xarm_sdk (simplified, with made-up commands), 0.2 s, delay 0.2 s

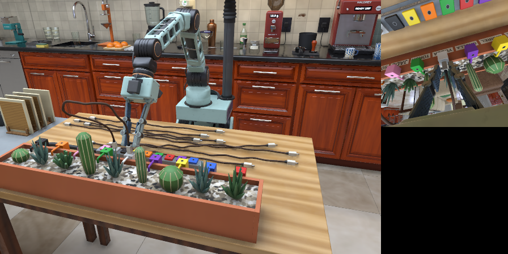R 759 -6 136, 57 -1 -82, 1 100 0, 23. Base. Camera 1403 370 508, -87 -26 -42, -28 96 -2
arm.set_servo_cartesian([759.2, -6.5, 135.5, -179.9, 34.6, 179.2])
arm.set_gripper_position(141)
base.move(0.0, 0.0, 0.0)

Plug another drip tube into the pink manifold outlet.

arm.set_servo_cartesian([683.7, -11.0, 155.5, -179.3, 32.6, 181.1])
arm.set_gripper_position(138)
base.move(-0.1, -0.1, 0.0)
